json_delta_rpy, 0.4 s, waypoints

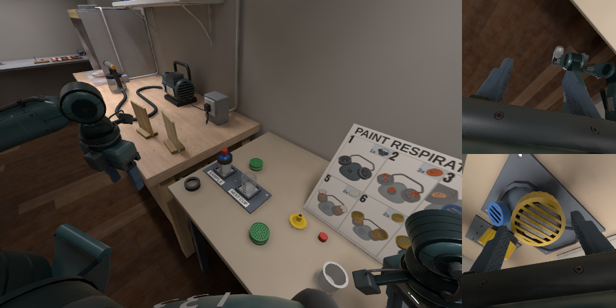R 271 -236 938, -17 -33 -93, 85 43 -31, 80. L 292 400 1017, 1 0 -100, 4 -100 0, 66. Base. Head 23 38. Camera 109 33 1353, 72 31 -62, 39 -92 0

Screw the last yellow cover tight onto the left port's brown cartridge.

{"right": {"position": {"x": 13.3, "y": -40.3, "z": 64.4}, "rotation": {"roll": 7.1, "pitch": -3.7, "yaw": -0.2}}, "left": {"position": {"x": -0.2, "y": 0.1, "z": -0.2}}}
